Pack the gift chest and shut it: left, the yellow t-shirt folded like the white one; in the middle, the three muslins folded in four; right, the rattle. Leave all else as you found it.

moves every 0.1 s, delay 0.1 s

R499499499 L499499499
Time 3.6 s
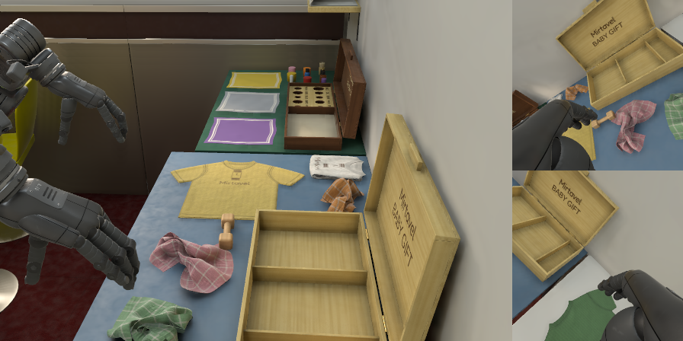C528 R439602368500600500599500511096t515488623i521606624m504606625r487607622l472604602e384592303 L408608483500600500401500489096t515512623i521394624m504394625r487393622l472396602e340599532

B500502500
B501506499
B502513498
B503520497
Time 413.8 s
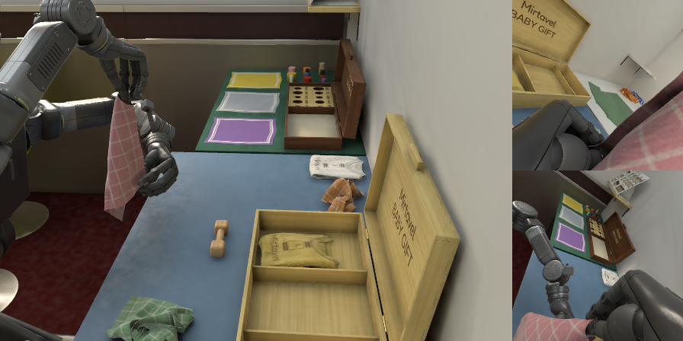C528 R424589500505599511549488586000t512539626i522551626m504551627r487546622l473549609e384584412 L428641495454525415412500548000t515458625i521450625m503454625r487453621l472451609e391639616

R496499491501503500500 L509495515508498496500e496483506
R496499489501504500500 L510493517509497495500
R496500489501504500500 L509493517510498495500
R496500489501504500500 L508493517510498495500
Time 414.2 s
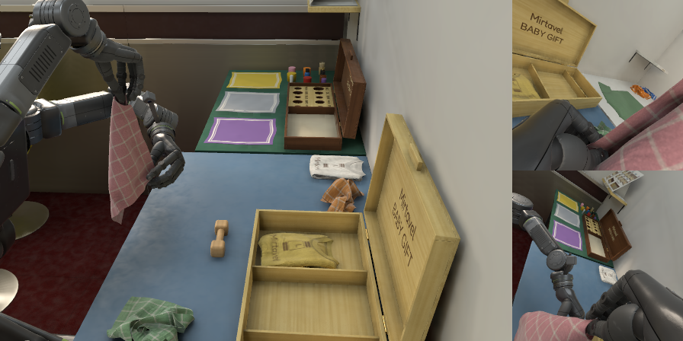C528 R423589496506599512554487583000t512539626i522551626m504551627r487546622l473549609e382585408 L433639502459538417411501545000t515458625i521450625m503454625r487453621l472451609e389633619

R496501489502504500500 L506492516510498494500
R497501488502504500500 L505491516511497494500
R497503488501504500500 L504491515511497495500
R497504488501504500500 L503490515510497495500
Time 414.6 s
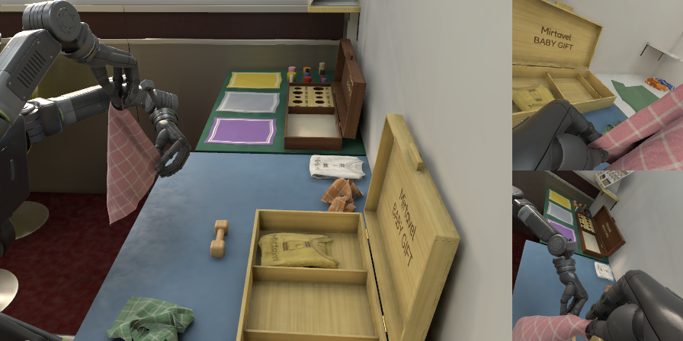C528 R422589492507599514558485580000t512539626i522551626m504551627r487546622l473549609e381586404 L435638509464551422409501542000t515458625i521450626m503454625r487453621l472451609e387628621

R496506489501504500500 L503489515510498495500
R496507489501504500500 L502487514510498495500
R497508490501505500500 L502487513510497495500
R498508490502505500500 L500487512511497495500
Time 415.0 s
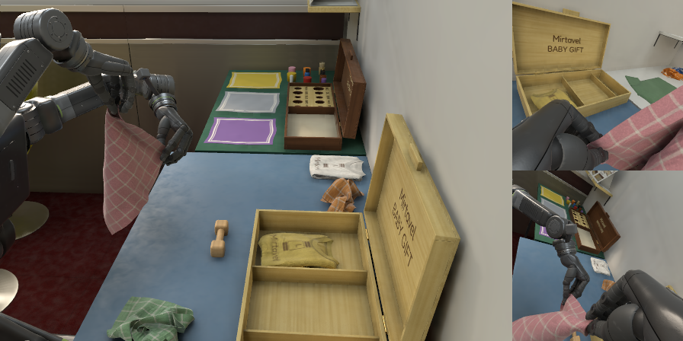C528 R421592488507599515563484576000t512539626i522551626m504551627r487546622l473549609e378588399 L437634516471564429408501539000t515458625i521450626m503455625r487453621l472451609e385623622

R498508491502504500500 L499488512511498495500
R499509491501504500500 L499488511510498495500
R501510491501504500500 L499488511510497495500
R502511492501504500500 L498487511511497495500e498485499
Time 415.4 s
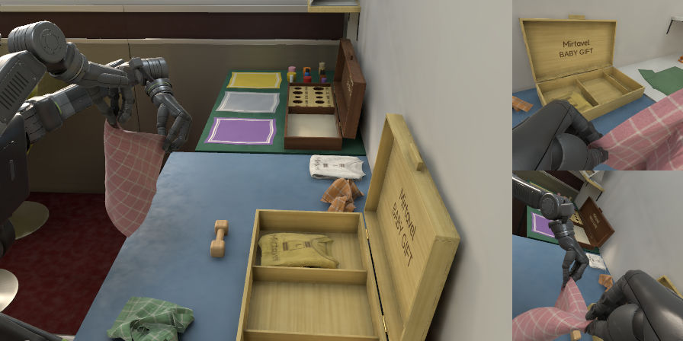C528 R421596484508598516568482572000t512539626i522551626m504551627r487546622l473549609e376591394 L438630521478576438407502536000t515457625i521449626m503455625r487453621l472451609e384618622

R502512492501504500500 L497487510511498496500e497483498
R502513494501504500500 L496487509510498496500e499486497
R502513495502504500500 L496487508510497496500
R502512497502504500500 L497486507511497495500t504468483
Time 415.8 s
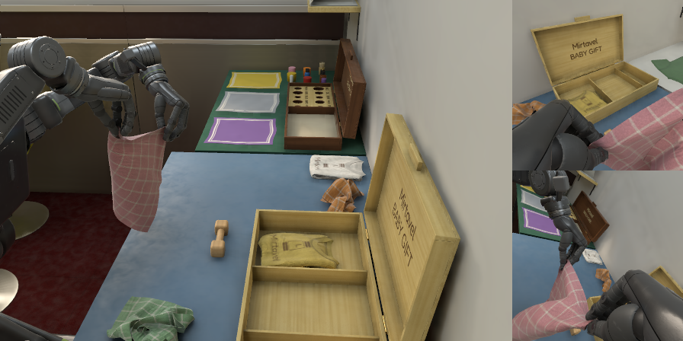C528 R423603481510598518572481566000t512539626i521550626m504551628r487546622l473549609e374595390 L437624527486586452405503532000t515457624i521449626m503455624r487453621l472451609e383611621

R502513498501504500500 L497487506511497496500
R503513499501504500500 L497487505511497496500
R503514499501505500500 L496487505510497496500
R503513499501504500500 L496487504510498496500
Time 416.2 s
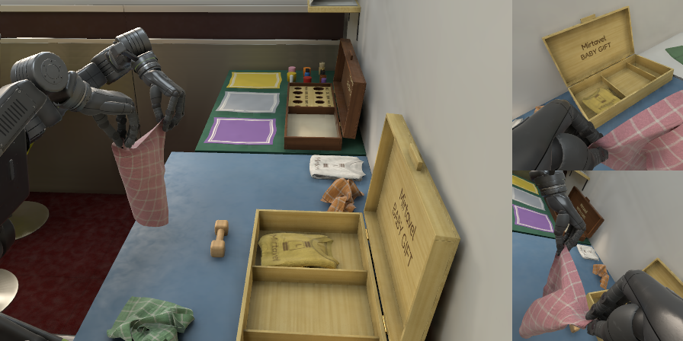C528 R424608481510598519576480562000t512539626i521550626m504551628r487546622l473549609e374597388 L437620530494594465404504528000t515457624i521449626m503456624r487453621l472451609e383606619

R502512499501504499500 L496488503510498497500
R502510499501503499500 L497490502508498498500
R501508499501502500500 L497493501506498498500
R501505499 L498495501504499498500
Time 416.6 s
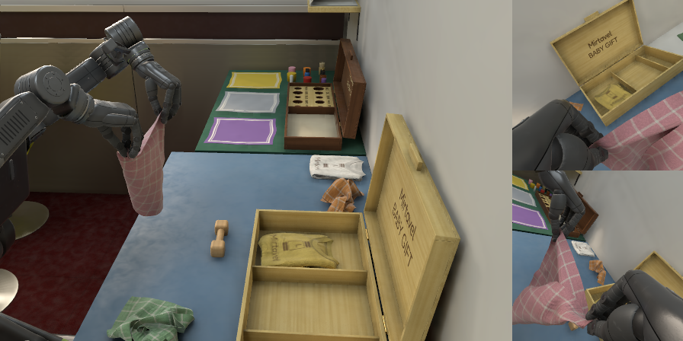C528 R426613481512597520579478558000t512539626i521550626m504551628r487546622l473549609e374598388 L436616532498597476404504526000t515456624i521449626m503456624r487453621l472451609e384602616

R500502499500501500500
hold
hold
hold
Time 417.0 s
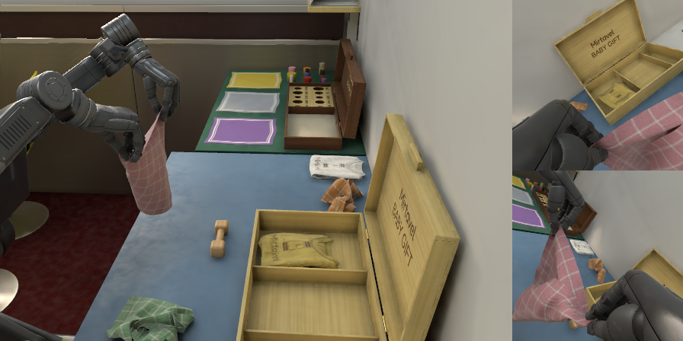C528 R426615481512597521580478556000t512539626i521550626m504551628r487546622l473549609e374599387 L436615532500598480403505525000t515456624i521448626m503456624r487453621l472451609e384600616

hold
hold
hold
hold
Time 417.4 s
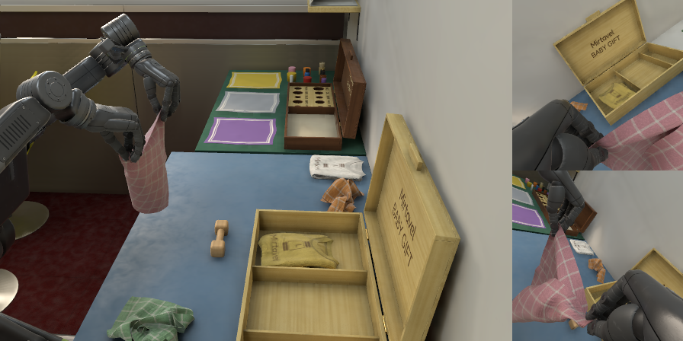C528 R426615481512597520580478556000t512539626i521550626m504551628r487546622l473549609e374599387 L436615532500598480403505525000t515456624i521448626m503456624r487453621l472451609e384600616

hold
hold
hold
hold
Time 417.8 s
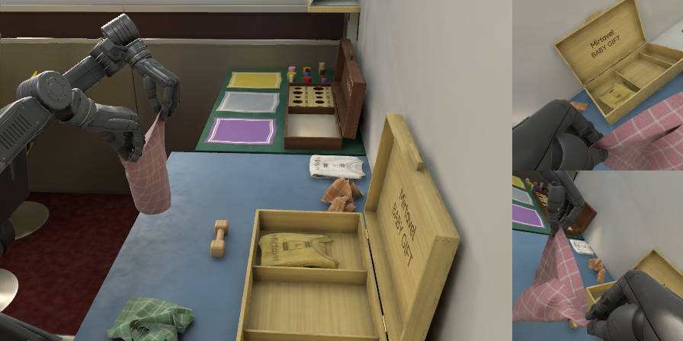C528 R426615481512597520580478556000t512539626i521550626m504551628r487546622l473549609e374599387 L436615532500598479403505525000t515456624i521448626m503456624r487453621l472451609e384600616

hold
hold
hold
R499501499501500501500 L498497499501501500500
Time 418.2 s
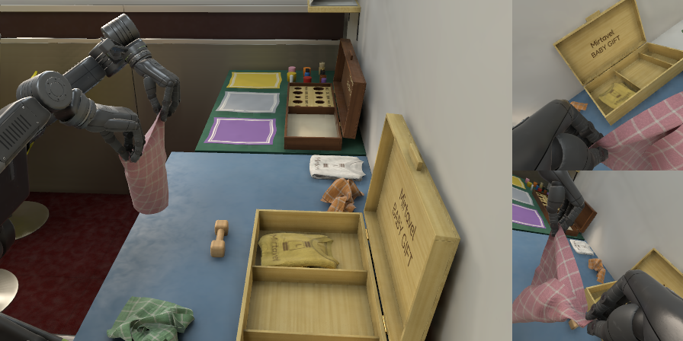C528 R426615481512597520580478556000t512539626i521550626m504551628r487546622l473549609e374599387 L436615532500598479403505525000t515456624i521448626m503456624r487453621l472451609e384600616

R499504499502500502500 L498495498501502500500
R500507497504499504500 L497493496501505500500
R501510497506499506500 L497491494501507500500
R502513496507499507500t504522492i499490496m501491495e497512492 L496489493502508499500
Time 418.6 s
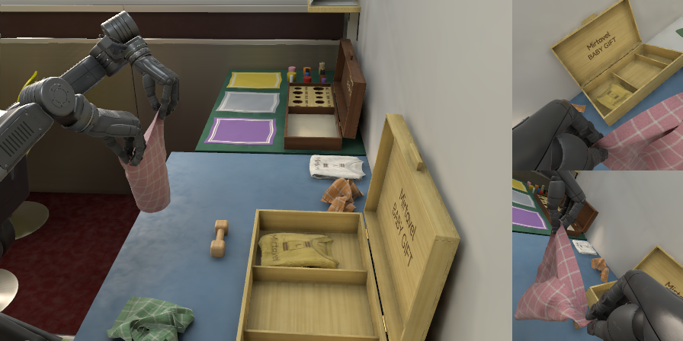C528 R426617480508597525580479556000t512539626i521550626m504551628r487546622l473549609e374601386 L435613531499598481405505530000t515456624i521448626m503456624r487453621l472451609e385600615

R502516496508499508500t504521493i499491496 L496488493502509499500e502493494
R502516497509499509500t504522492i498490496 L495487492502510499500
R503515498509499509500t504520493i498491496 L495487492502511499500
R504515498508500509500t504523492i498489496m501490495 L495487492502511499500
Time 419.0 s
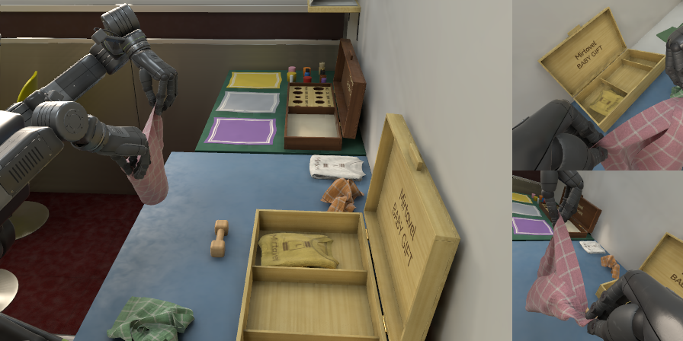C528 R427624480494592538582483555000t512540625i521551626m504551628r487546622l473549609e373609383 L434608528497599485411504545000t515456624i521448626m503456624r487453621l472451609e387597612

R504515499508500509500t505526489i498487494m501489494 L496487493502510499500
R505515501509500509500t505529488i498485494m501488494 L496487493502510498500
R505515503509500509500t506532485i498483492m501487493 L495487494502510498500
R506515506509500509500t507535483i499481491 L495487494502510498500
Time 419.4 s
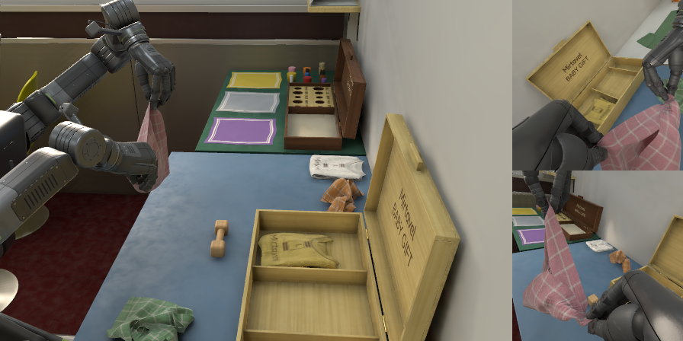C528 R429630480483586548584487553000t512540625i521551626m504552628r487546622l473549609e374614382 L433604525497599488418505556000t515456624i521448626m503455625r487453621l472451609e388595609

R507514509508499508500t507536482m502486492 L495486494502510499500
R508512511508499508500 L496486493501510498500
R507510511509500509500i498480491 L496486493501510498500
R507507511509500509500m504487493 L496486494501510498500
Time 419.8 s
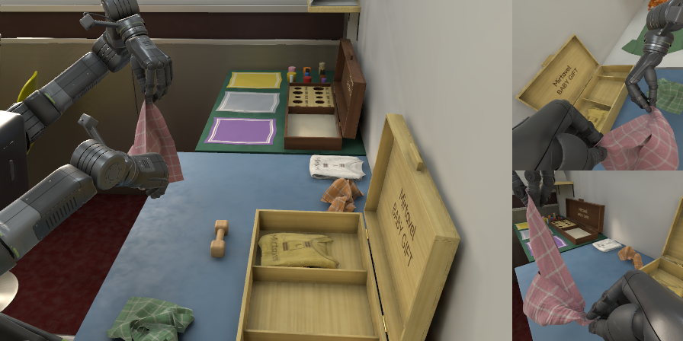C528 R432635485471575560585491552000t511542625i521552626m501551627r487546622l473549609e379622384 L431599521498600491428505569000t514455624i521448626m503455625r487453621l472451609e391593605

R507504511509501508500 L495485494502511498500
R507503513508501508500 L495486494502510498500
R507502514508501508500 L495486493501510498500e502493491
R508502515509500508500 L495486493501510498500
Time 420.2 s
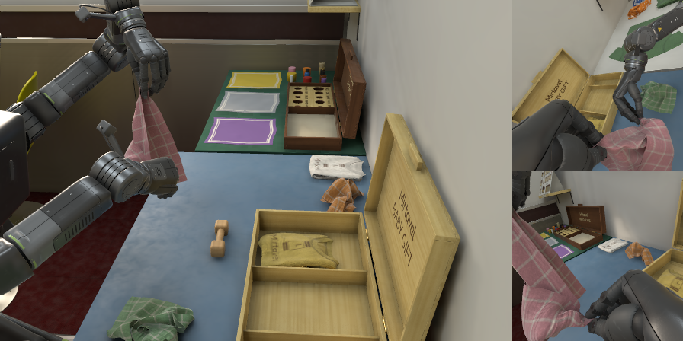C528 R435636491463562569586496550000t512541625i523551626m502551627r487546622l473549609e383627387 L430594519500600494439505579000t514455624i521448626m503455625r487453621l472451609e393591601

R508502515509500508500e510510510 L495487494501510498500
R507501515508501507500 L495489494501509499500
R505500513507501506500 L496490495501508499500
R503501510505501505500 L496493496500506499500
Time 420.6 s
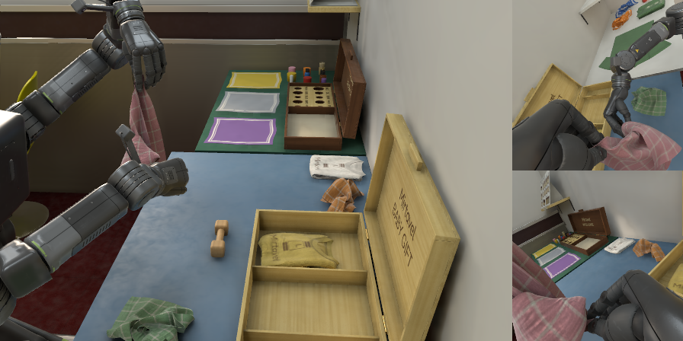C528 R438636497458551575587499549000t512541625i522551626m502551627r487546622l473549609e386630390 L428590516501600496449504586000t514455624i521448626m503454625r487453621l472451609e393589598

R503500507503501503500 L497495497500504499500
R501499504502500501500t505528488i497486494m503489494
R499498502501500500500t504520493i498490496m503491496
Rt504518494 L499499500
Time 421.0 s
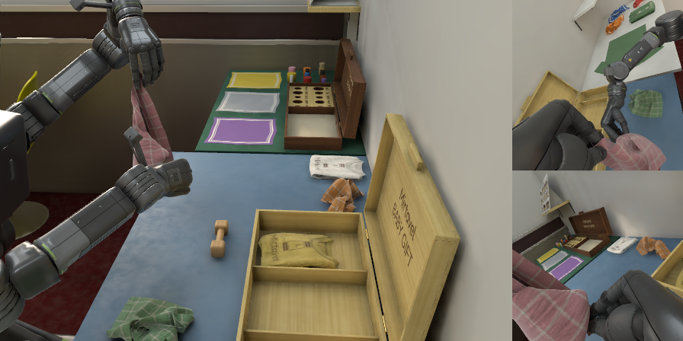C528 R440637499456546578587500549000t512542625i521551626m502551627r487546622l473549609e388632393 L428588515502600496454505588000t514455624i521448626m503454625r487453621l472451609e394588596

Ri499490496
hold
hold
L499499501
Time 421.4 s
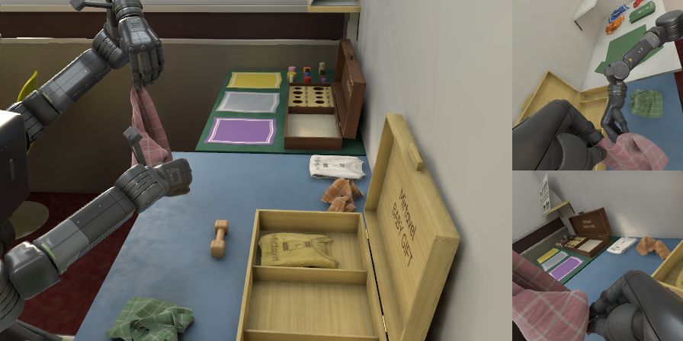C528 R439636499457546578587500549000t513542625i523551626m503552628r487546622l473549609e388632392 L428588515502600496453505588000t514455624i521448626m503454625r487453621l472451609e394588596

hold
hold
hold
hold
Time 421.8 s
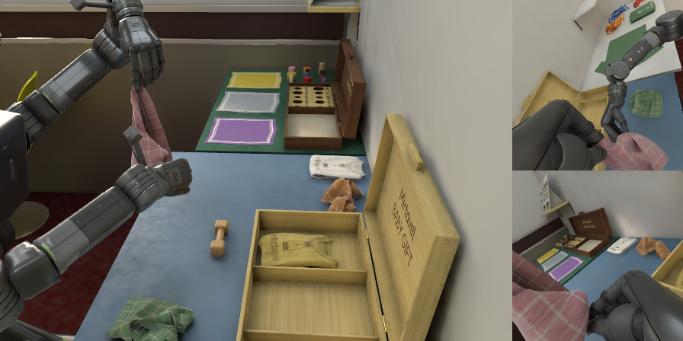C528 R439636499457546578587500549000t513542625i523551626m503552628r487546622l473549609e388632392 L428588516502600496453505588000t514455624i521448626m503454625r487453621l472451609e394589596

Rt503513495i498494498m501494496r500504500l499503501
Rt502495500i499510501m500510499r499518502l496514502
Rt503479500i500528501m500522499r499533502l498528502
Rt502472501i500532500m500527499r500529500l500529500
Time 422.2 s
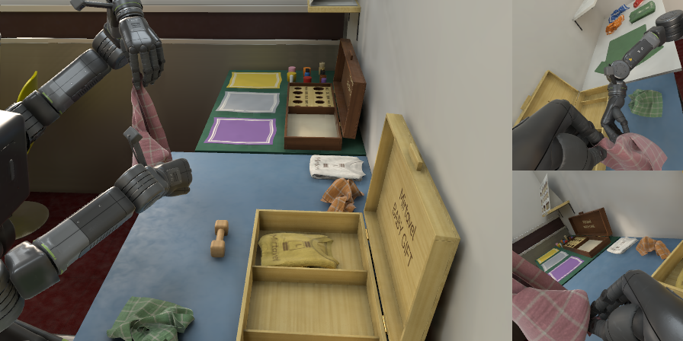C528 R439636499457546578587500549011t515536625i522563627m504562627r486565624l469564612e388632392 L428588516502600496453505588000t514455624i521448626m503454625r487453621l472451609e394589596

Rt500473499i499521498r501515498
Ri499508498m500512499r501509498l502508498
Ri499502499l502506498
hold
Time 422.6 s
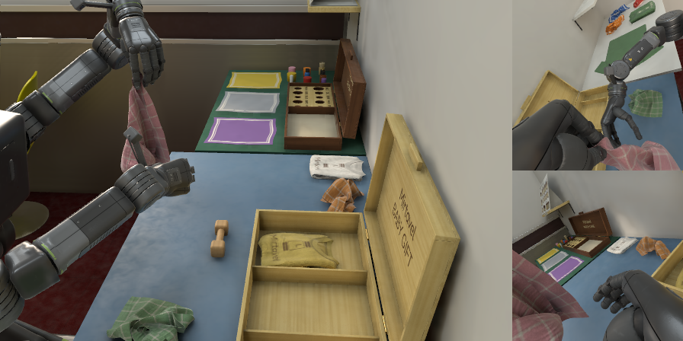C528 R439636499457546578587500549059t515510624i521584626m504583626r487584622l472584610e388632392 L428588516502600496453505588000t514455624i521448626m503454625r487453621l472451609e394589596

hold
hold
hold
hold
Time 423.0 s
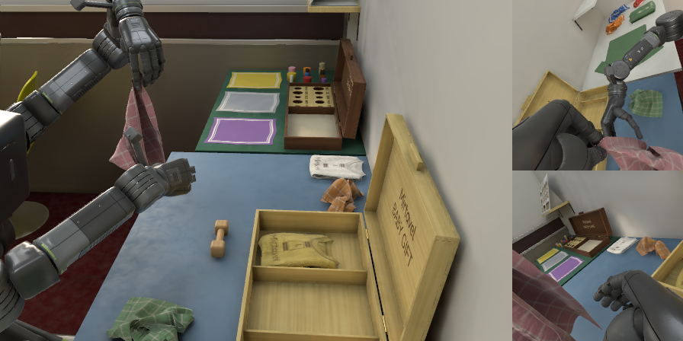C528 R439636499457546578587500549060t515509624i521584626m503584626r487585622l473587609e388632392 L428588516502600496453505588000t514455624i521448626m503454625r487453621l472451609e394589596

hold
hold
hold
hold
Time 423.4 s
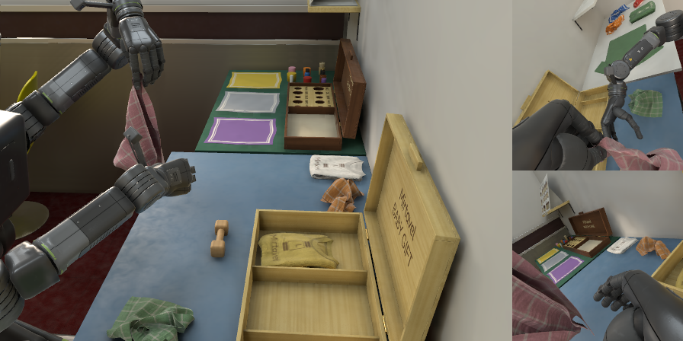C528 R439636499457546578587500549060t515509624i521584626m503584626r487585622l473587609e388632392 L428588516502600496453505588000t514455624i521448626m503454625r487453621l472451609e394589596

hold
hold
R499500497
R500501494501500500500
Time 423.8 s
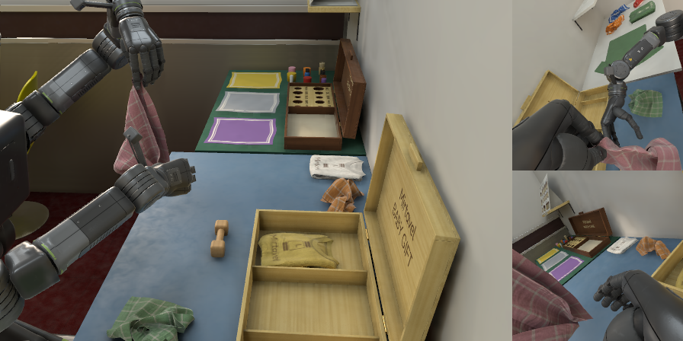C528 R439636499457546578587500549060t515509624i521584626m503584626r487585622l473587609e388632392 L428588516502600496453505588000t514455624i521448626m503454625r487453621l472451609e394589596

R502502490502500501500
R503502487503500501500
R503503484503500502500
R504504481503500502500
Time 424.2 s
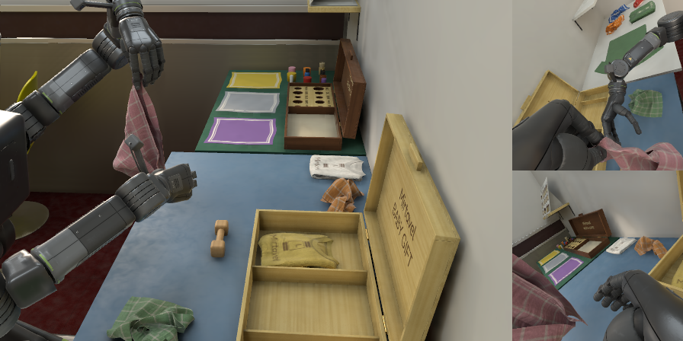C528 R441638494456542579587500549060t515509624i521584626m503584626r487585622l473587609e386636390 L428588516502600496453505588000t514455624i521448626m503454625r487453621l472451609e394589596

R504504480504500502500
R505504480504500502500
R505504480503500502500
R504504481503500502500
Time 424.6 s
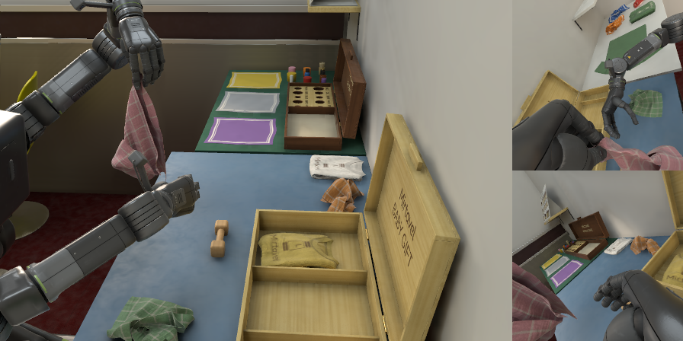C528 R443640485455537581587500549060t515509624i521584626m503584626r487585622l473587609e383640388 L428588516502600496453505588000t514455624i521448626m503454625r487453621l472451609e394589596

R503504483503500501500
R503503486503499501500
R502502489502499501500
R501501493502500501500
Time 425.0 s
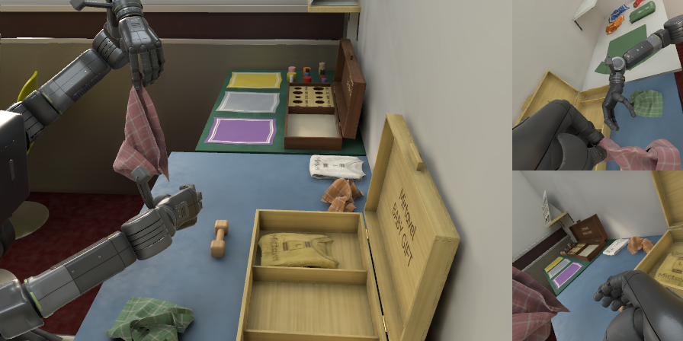C528 R445641480454533582587500549060t515509624i521584626m503584626r487585622l473587609e381643387 L428588516502600496453505588000t514455624i521448626m503454625r487453621l472451609e394589596

hold
hold
hold
hold
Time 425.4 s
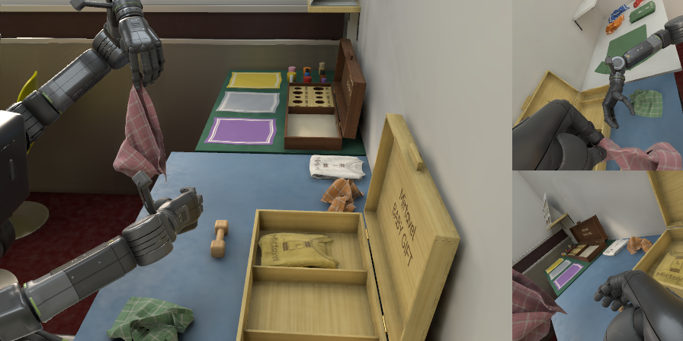C528 R445642478454531583587500549060t515509624i521584626m503584626r487585622l473587609e381644387 L428588516502600496453505588000t514455624i521448626m503454625r487453621l472451609e394589596

hold
hold
hold
hold
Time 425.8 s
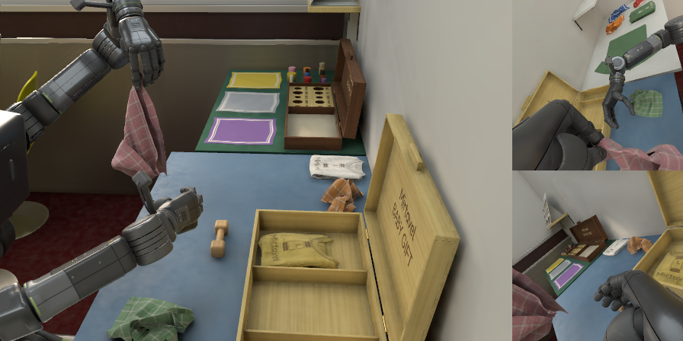C528 R445642478454531583587500549060t515509624i521584626m503584626r487585622l473587609e381644387 L428588516502600496453505588000t514455624i521448626m503454625r487453621l472451609e394589596

hold
hold
hold
hold
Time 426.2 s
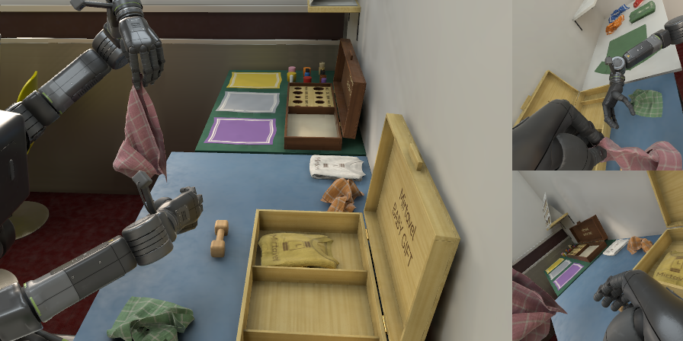C528 R445642478454531583587500549060t515509624i521584626m503584626r487585622l473587609e381644387 L428588516502600496453505588000t514455624i521448626m503454625r487453621l472451609e394589596

R499499501
hold
hold
hold
hold
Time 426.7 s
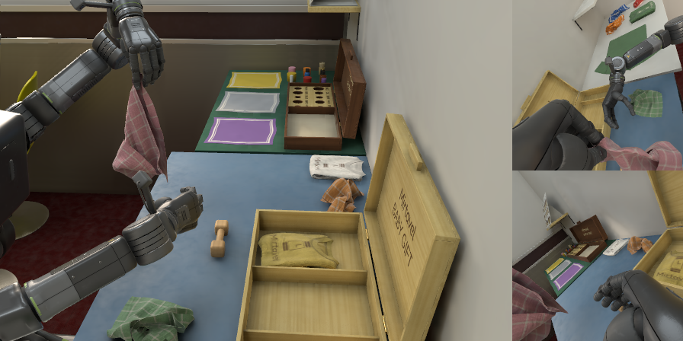C528 R445642478454531583587500549060t515509624i521584626m503584626r487585622l473587609e381644387 L428588516502600496453505588000t514455624i521448626m503454625r487453621l472451609e394589596

hold
hold
hold
hold
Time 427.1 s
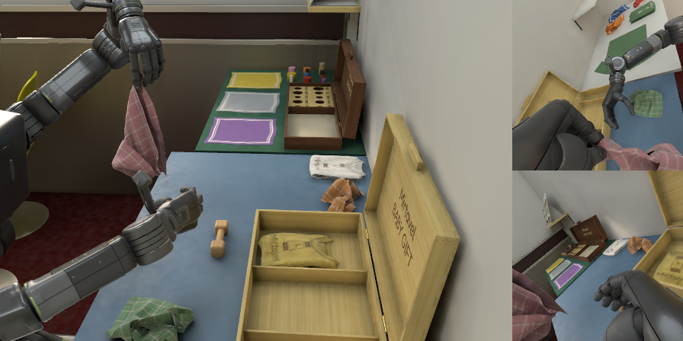C528 R445642478454531583587500549060t515509624i521584626m503584626r487585622l473587609e381644387 L428588516502600496453505588000t514455624i521448626m503454625r487453621l472451609e394589596

hold
hold
hold
hold
hold
